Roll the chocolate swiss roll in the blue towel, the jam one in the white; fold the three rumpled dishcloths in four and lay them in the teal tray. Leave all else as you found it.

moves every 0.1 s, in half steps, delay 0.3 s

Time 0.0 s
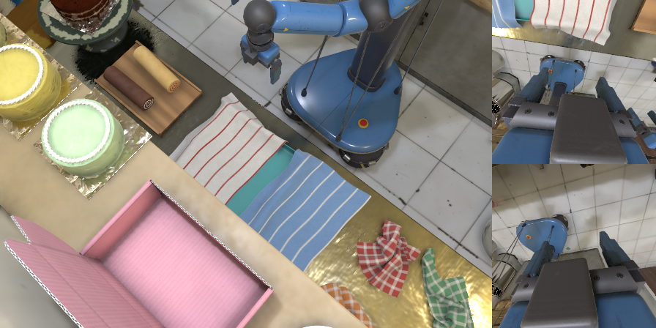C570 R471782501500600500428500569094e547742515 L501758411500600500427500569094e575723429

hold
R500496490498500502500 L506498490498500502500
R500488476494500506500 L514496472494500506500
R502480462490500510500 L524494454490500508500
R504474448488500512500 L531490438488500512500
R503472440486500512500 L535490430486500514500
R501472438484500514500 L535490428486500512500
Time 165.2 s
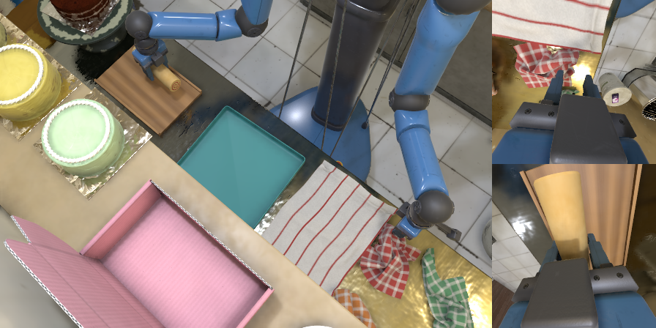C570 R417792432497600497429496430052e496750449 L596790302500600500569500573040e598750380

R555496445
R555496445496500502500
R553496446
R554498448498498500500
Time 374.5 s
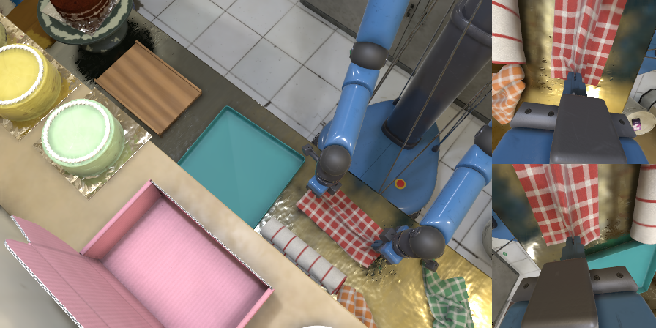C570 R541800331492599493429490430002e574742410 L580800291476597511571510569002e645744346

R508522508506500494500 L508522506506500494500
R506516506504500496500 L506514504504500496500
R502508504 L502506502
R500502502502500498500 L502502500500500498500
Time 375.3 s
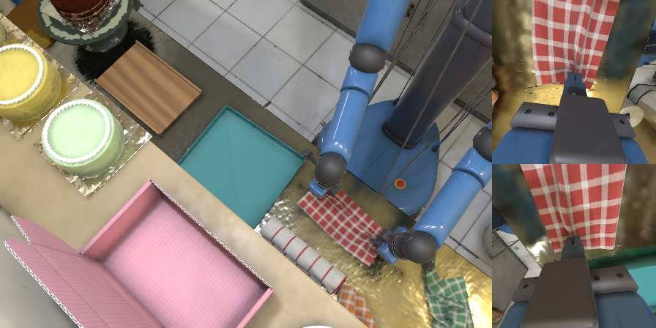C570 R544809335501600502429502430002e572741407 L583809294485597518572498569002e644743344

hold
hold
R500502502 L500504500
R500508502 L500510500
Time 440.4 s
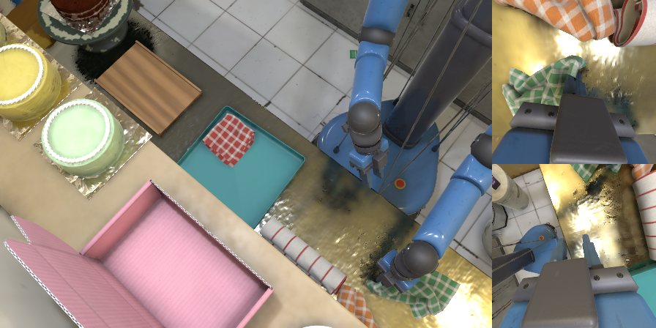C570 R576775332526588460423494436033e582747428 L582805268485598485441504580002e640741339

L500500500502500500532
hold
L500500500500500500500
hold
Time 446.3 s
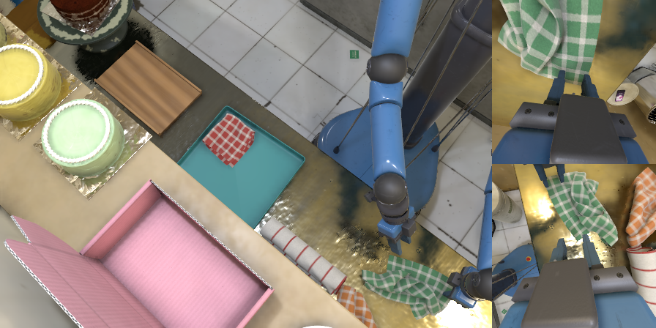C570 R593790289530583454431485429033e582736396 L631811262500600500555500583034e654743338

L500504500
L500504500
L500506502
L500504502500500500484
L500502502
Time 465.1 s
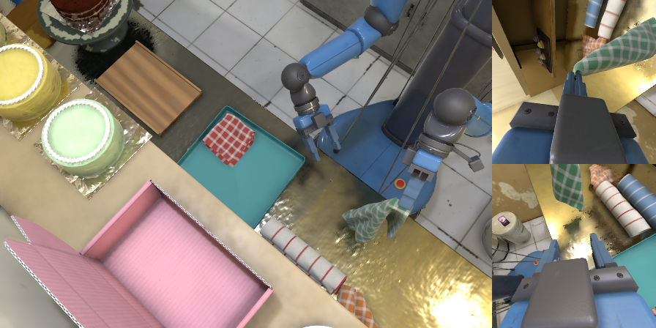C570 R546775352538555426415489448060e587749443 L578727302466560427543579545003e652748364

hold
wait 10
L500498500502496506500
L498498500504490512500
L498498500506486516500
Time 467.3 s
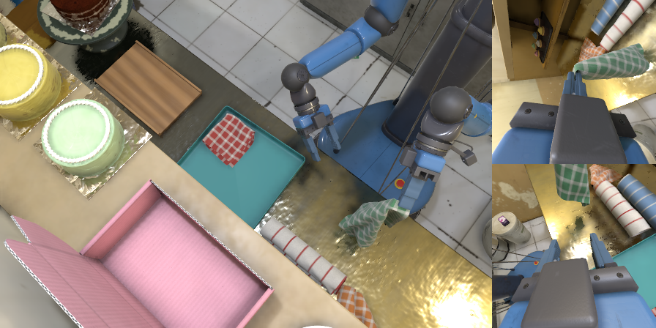C570 R546775352538555426415489448060e587749443 L578726302468558425509580559003e651748364

L500498500508480522500
L500498500508480522500
L498498500508480522500
L498498502508482522500
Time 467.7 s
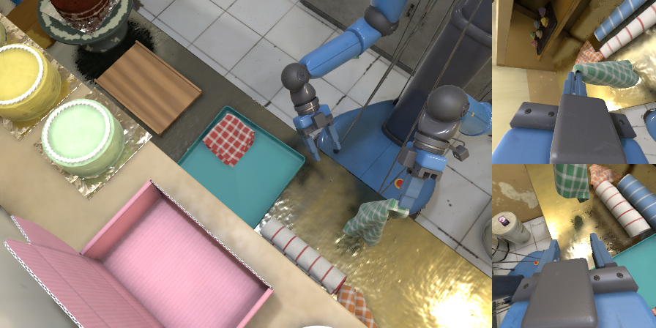C570 R546775352538555426415489448060e587749443 L577726302470557424487577563003e650748364

L500498502508482522500
L500500500508480522500
L498500500508480522500
L498500502508482522500
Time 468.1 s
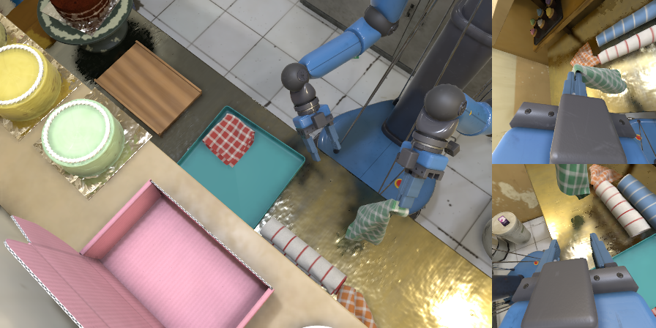C570 R546775352538555426415489448060e587749443 L577725302471557423465569564003e649747363

L500500502506482522500
L500498500506482522500
L500498500506482524500
L498500500506482524500
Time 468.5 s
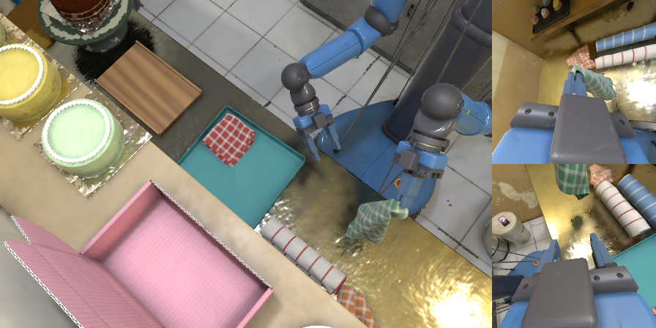C570 R546775352538555426415489448060e587749443 L577725303473557422445557561003e648747363

L498500500506482524500
L498498500506482524500
L498498502506482524500
L498500502506482524500
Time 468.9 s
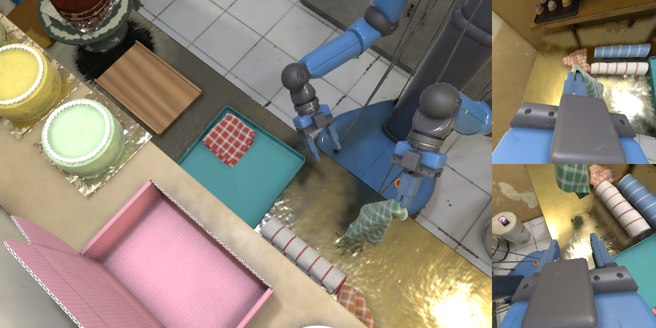C570 R546775352538555426415489448060e587749443 L576726303474556421428543555003e648747364

L500500500506482522500
L500498500506482522500
L498498502506482524500
L498500502506482524500
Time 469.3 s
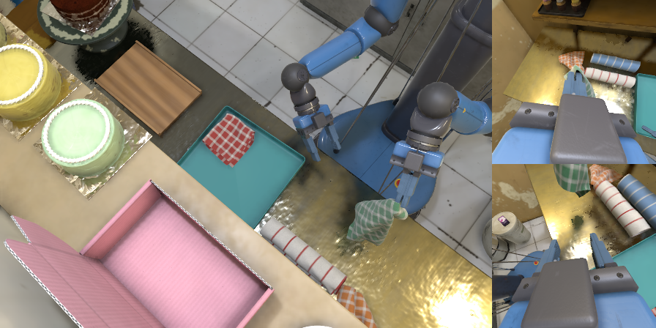C570 R546775352538555426415489448060e587749443 L576725303475555421415526545003e648747364

L500500500506482524500
L500500500506484522500
L500500500504486518500
L500500500504488514500
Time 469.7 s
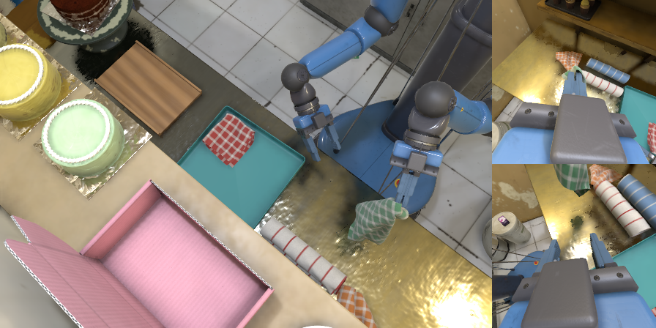C570 R546775352538555426415489448060e587749443 L576725303476555420406508533003e647747364

L500500500502492510500
L500498502502496506500
hold
L500500500
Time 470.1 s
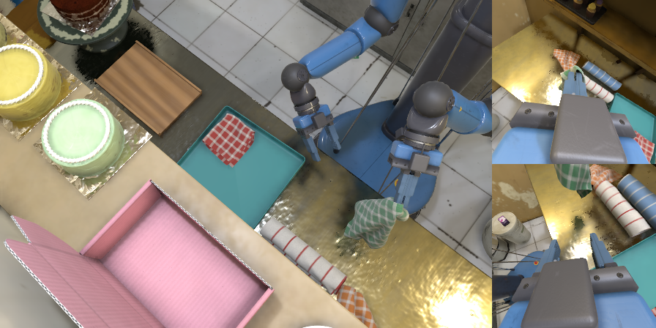C570 R546775352538555426415489448060e587749443 L576725303477554419403494524003e647747364

hold
hold
L500498500
hold
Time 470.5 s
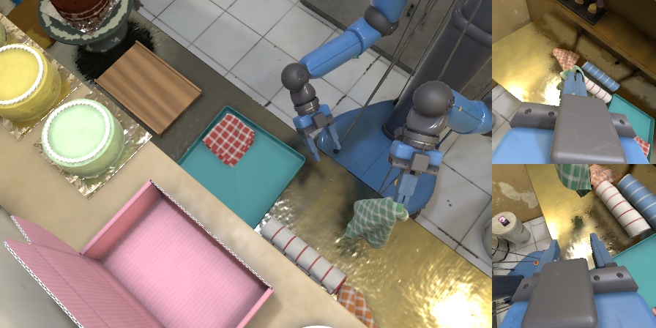C570 R546775352538555426415489448060e587749443 L576726303477555419403493523003e647747364

hold
hold
hold
hold
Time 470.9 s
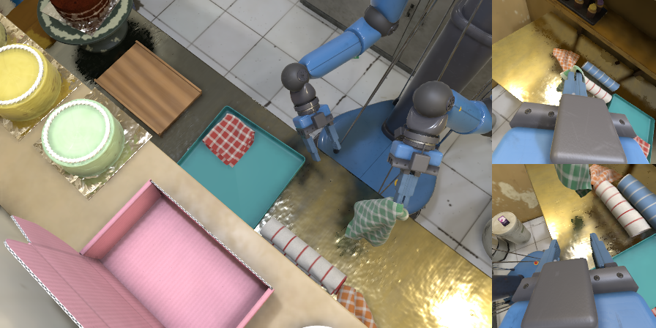C570 R546775352538555426415489448060e587749443 L576725303477555419403493523003e647747364

hold
hold
hold
hold
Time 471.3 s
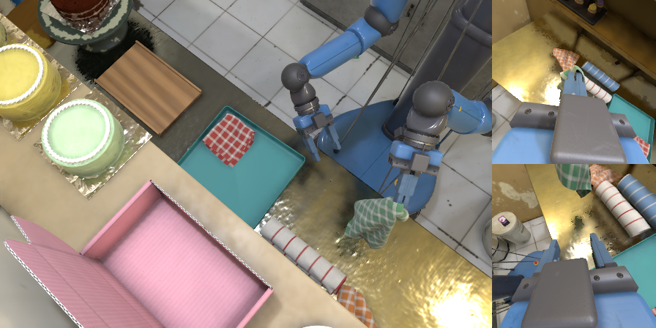C570 R546775352538555426415489448060e587749443 L576725303477555419403493523003e647747364

hold
hold
hold
hold
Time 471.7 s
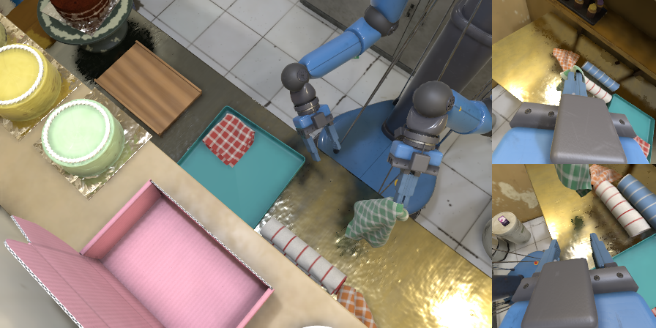C570 R546775352538555426415489448060e587749443 L576725303477555419403493523003e647747364

hold
hold
hold
hold
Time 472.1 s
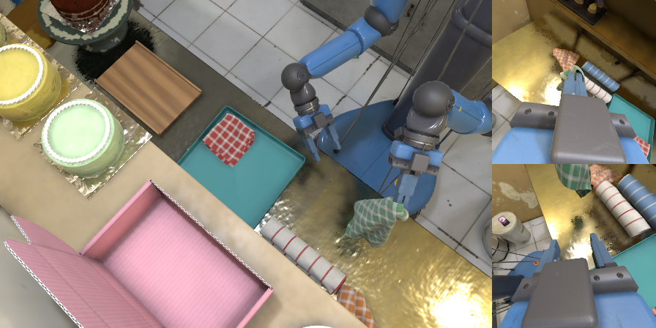C570 R546775352538555426415489448060e587749443 L576725303477555419403493523003e647747364

hold
hold
hold
hold
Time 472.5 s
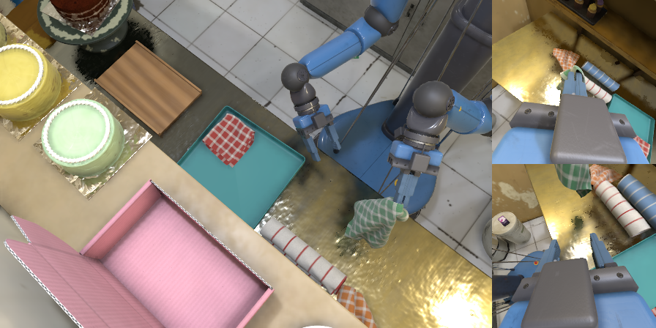C570 R546775352538555426415489448060e587749443 L576725303477555419403493523003e647747364

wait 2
L500500500502496506500
L500500500504492512500
L502502500508488518500
L502502500510486524500
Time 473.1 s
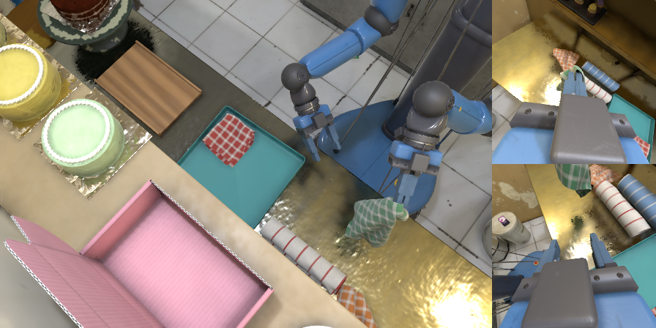C570 R546775352538555426415489448060e587749443 L576725303477555419403493523003e647747364

L500500500512486526500
L500502500512486526500
L500502500510484526500
L500502502510486524500
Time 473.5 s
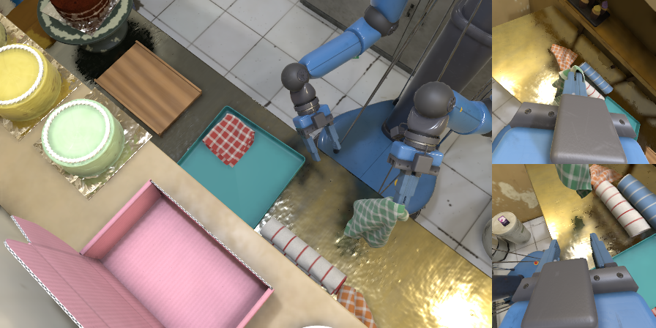C570 R546775352538555426415489448060e587749443 L576726303476556420403479514003e647747364

L500500502512486524500
L500500500512484526500
L500500500510484526500
L500502500510486524500
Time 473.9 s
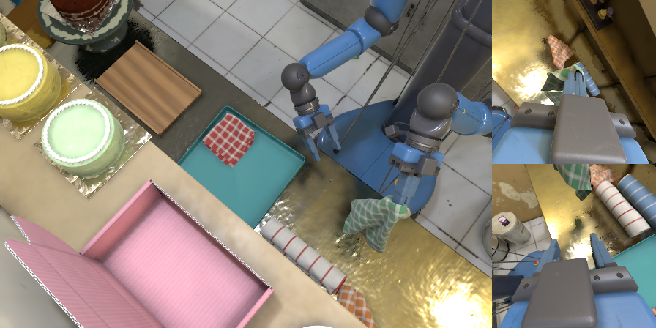C570 R546775352538555426415489448060e587749443 L576726303474558423408460501003e647747363

L500502500512486524500
L500500500512484526500
L500500500512484524500
L500502500512484522500
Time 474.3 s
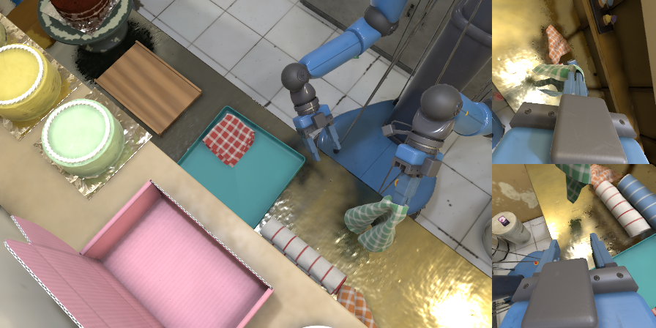C570 R546775352538555426415489448060e587749443 L576727303472559425418444486003e648747363

L502502500512484524500
L502500500514484524500
L500500500514484524500
L500500500512484522500
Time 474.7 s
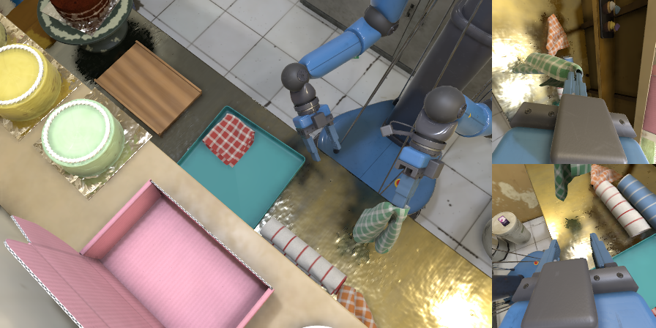C570 R546775352538555426415489448060e587749443 L576727303470561427433432471003e648747363

L500502500512484522500
R500500500 L500502500512482524500
L500502500512482524500
L500500502512484522500
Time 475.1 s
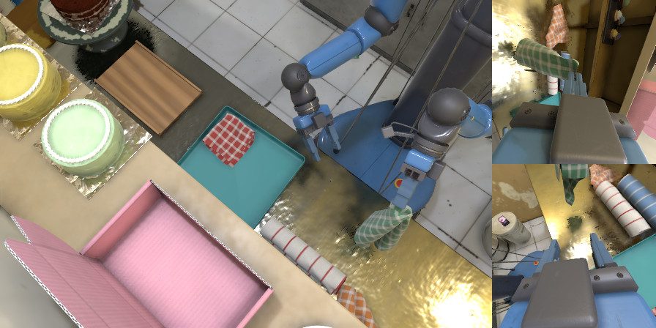C570 R546775352538555426415489448060e587749443 L576727303468563429450425456003e648747362

L500500502512486520500
L500500500510488518500
L500502500508490516500
L502500500506492512500
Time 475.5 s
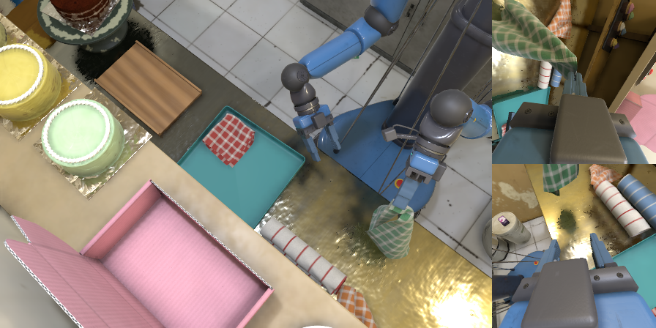C570 R546775352538555426415489448060e587749443 L576728303466564431470423444003e649747362

L502500500
hold
hold
hold
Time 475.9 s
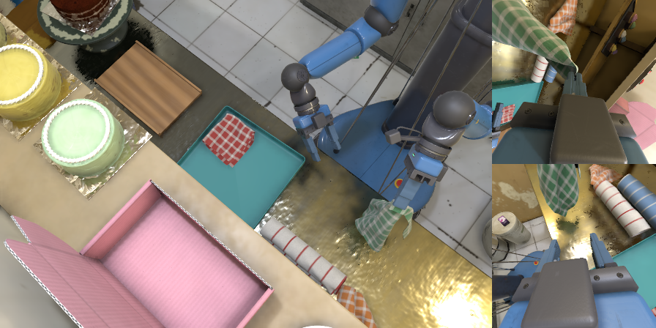C570 R546775352538555426415489448060e587749443 L576728303463564432484424437003e650747362

hold
hold
hold
hold
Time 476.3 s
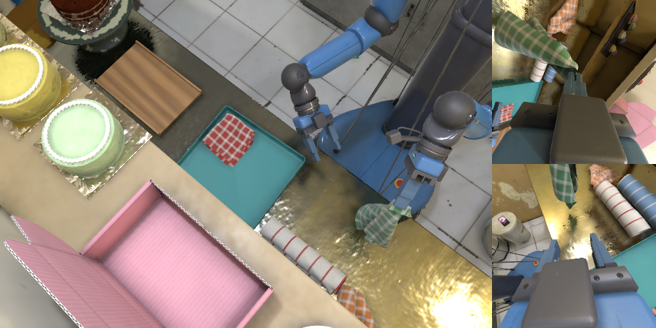C570 R546775352538555426415489448060e587749443 L576728303463564432485424437003e650747362

hold
hold
hold
hold
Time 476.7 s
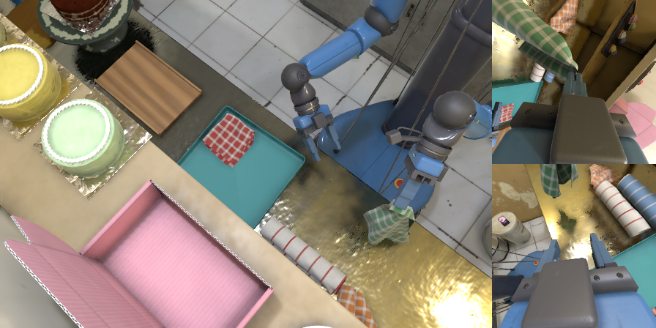C570 R546775352538555426415489448060e587749443 L576728303463564432485424437003e650747362

hold
hold
hold
hold
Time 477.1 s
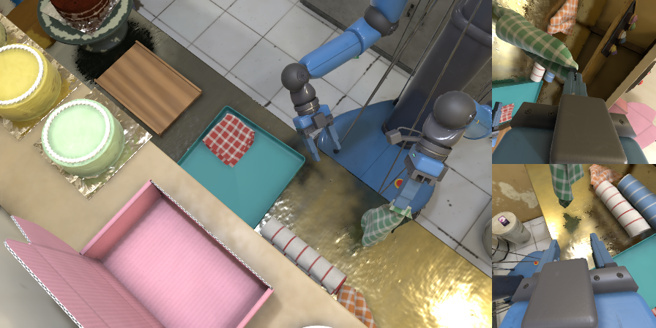C570 R546775352538555426415489448060e587749443 L576728303463564432485424437003e650747362

hold
hold
hold
hold
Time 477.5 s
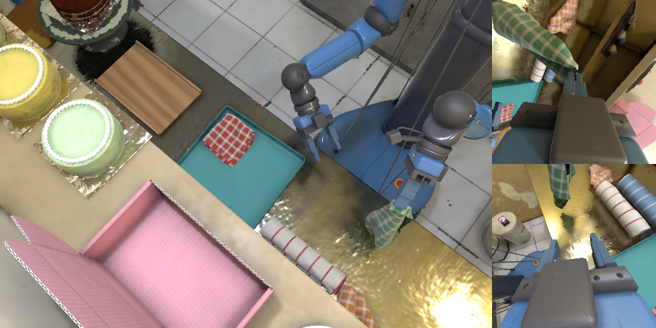C570 R546775352538555426415489448060e587749443 L576728303463564432485424437003e650747362

hold
hold
hold
hold
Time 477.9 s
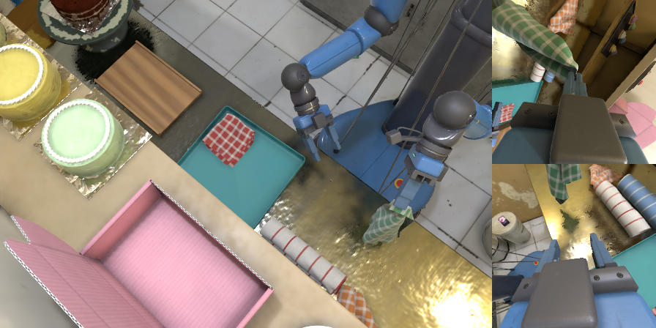C570 R546775352538555426415489448060e587749443 L576728303463564432485424437003e650747362

hold
hold
hold
hold
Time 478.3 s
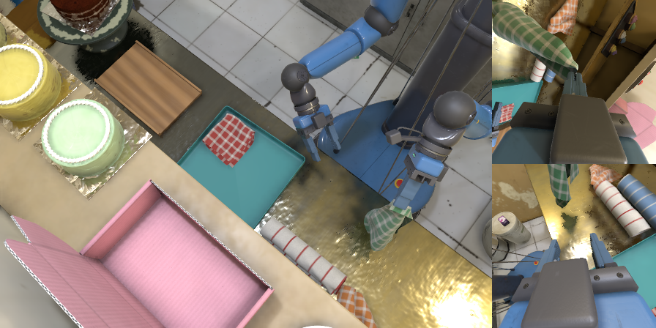C570 R546775352538555426415489448060e587749443 L576728303463564432485424437003e650747362

hold
hold
hold
hold
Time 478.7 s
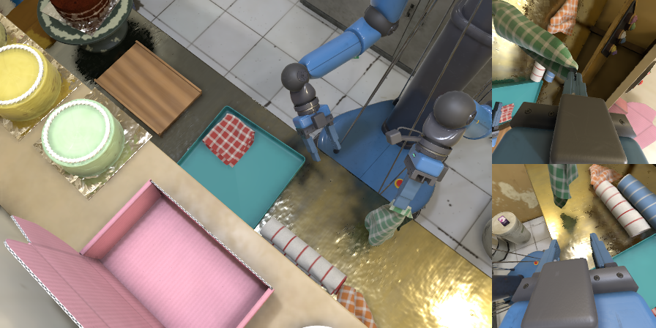C570 R546775352538555426415489448060e587749443 L576728303463564432485424437003e650747362

hold
hold
hold
hold
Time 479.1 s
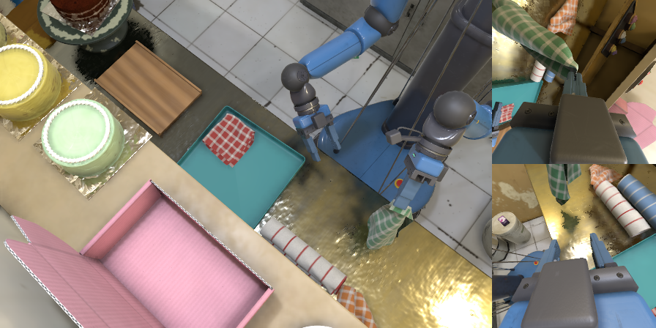C570 R546775352538555426415489448060e587749443 L576728303463564432485424437003e650747362

hold
hold
hold
hold
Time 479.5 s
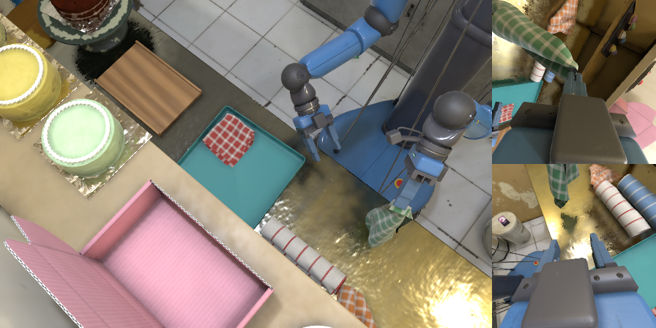C570 R546775352538555426415489448060e587749443 L576728303463564432485424437003e650747362

hold
hold
hold
hold
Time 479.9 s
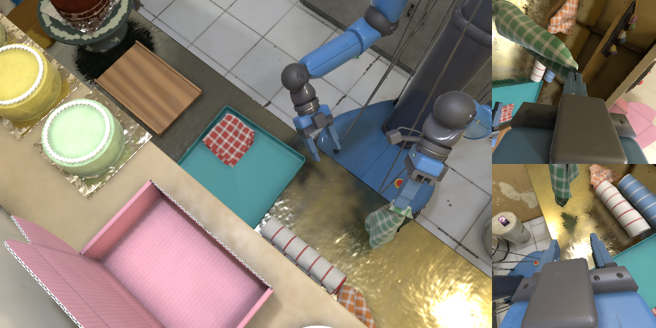C570 R546775352538555426415489448060e587749443 L576728303463564432485424437003e650747362

hold
hold
hold
hold
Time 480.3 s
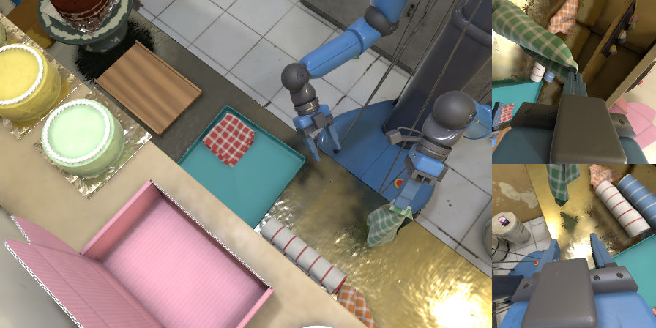C570 R546775352538555426415489448060e587749443 L576728303463564432485424437003e650747362

hold
hold
hold
hold
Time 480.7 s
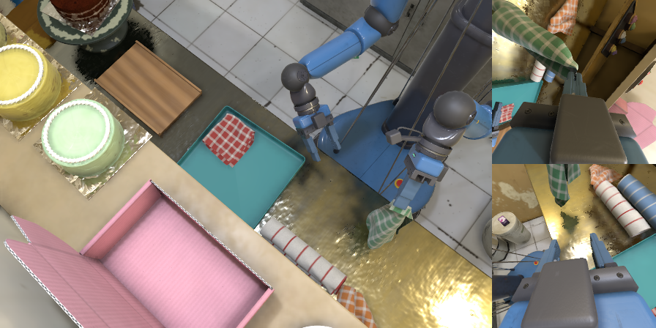C570 R546775352538555426415489448060e587749443 L576728303463564432485424437003e650747362

hold
hold
hold
hold
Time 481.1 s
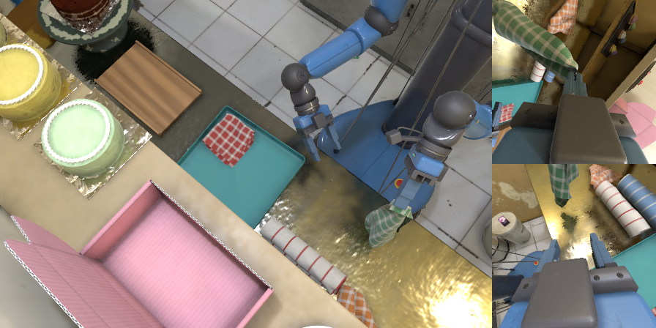C570 R546775352538555426415489448060e587749443 L576728303463564432485424437003e650747362

hold
hold
hold
hold
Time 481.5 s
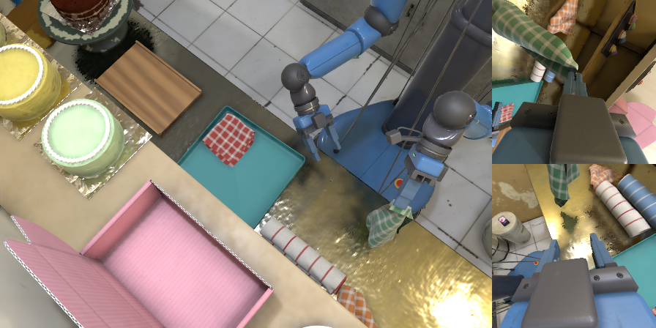C570 R546775352538555426415489448060e587749443 L576728303463564432485424437003e650747362

hold
hold
hold
hold
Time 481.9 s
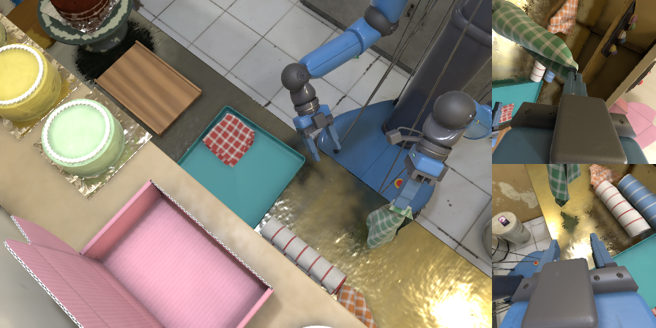C570 R546775352538555426415489448060e587749443 L576728303463564432485424437003e650747362

hold
hold
hold
hold
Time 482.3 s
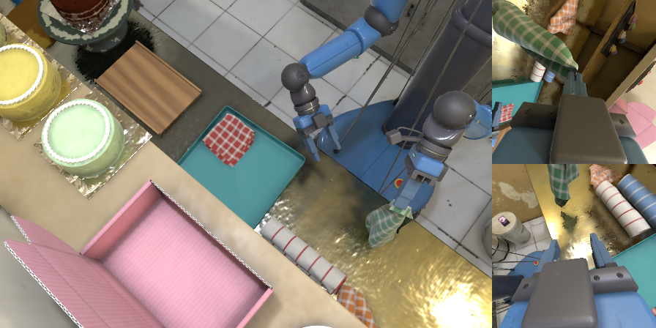C570 R546775352538555426415489448060e587749443 L576728303463564432485424437003e650747362

hold
hold
hold
hold
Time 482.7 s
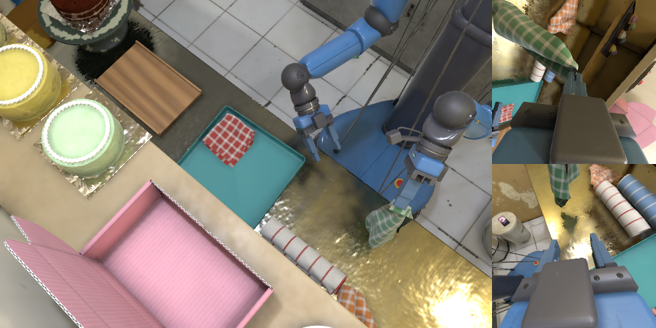C570 R546775352538555426415489448060e587749443 L576728303463564432485424437003e650747362

hold
hold
hold
hold
